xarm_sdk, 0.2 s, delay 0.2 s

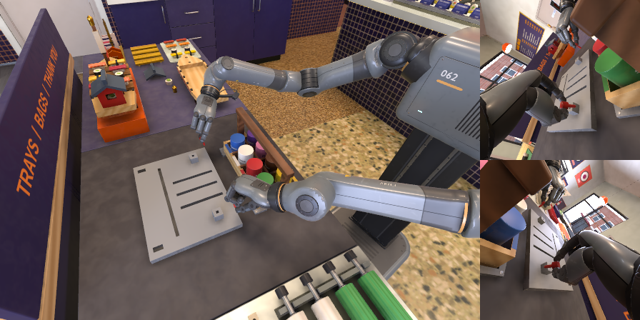R 630 -485 92, 48 9 -87, 52 77 36, 3, tips 16 32 123, 25 59 125, 6 45 65, -13 43 58. L 685 -199 93, 41 -26 -87, -19 91 -36, 4, tips 17 -30 123, 24 -57 124, 6 -45 65, -13 -42 58. Base. Camera 871 84 620, -40 -56 -73, -82 57 1
right.set_servo_cartesian([630.1, -484.8, 92.3, 157.5, 19.2, 138.4])
right.set_gripper_position(29)
right.move_thumb(16.5, 32.1, 123.2)
right.move_index(24.5, 58.7, 124.8)
right.move_middle(5.6, 45.0, 65.3)
right.move_ring(-13.5, 42.6, 58.2)
left.set_servo_cartesian([684.6, -198.9, 93.3, -157.5, 19.1, -160.5])
left.set_gripper_position(36)
left.move_thumb(16.7, -30.4, 122.8)
left.move_index(24.4, -56.9, 123.9)
left.move_middle(5.6, -45.0, 64.9)
left.move_ring(-13.4, -41.9, 58.4)
base.move(0.0, 0.0, 0.0)

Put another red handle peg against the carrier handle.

right.set_servo_cartesian([607.4, -493.4, 89.6, 155.8, 5.0, 127.7])
right.set_gripper_position(2)
right.move_thumb(17.7, 38.2, 121.6)
right.move_index(24.6, 52.5, 123.0)
right.move_middle(5.6, 45.0, 65.2)
right.move_ring(-13.4, 42.6, 58.1)
left.set_servo_cartesian([668.1, -181.0, 89.8, -155.6, 5.0, -149.1])
left.set_gripper_position(0)
left.move_thumb(17.7, -34.7, 121.7)
left.move_index(24.4, -52.5, 122.2)
left.move_middle(5.6, -45.0, 64.8)
left.move_ring(-13.3, -41.6, 58.6)
base.move(-0.1, 0.0, 0.0)
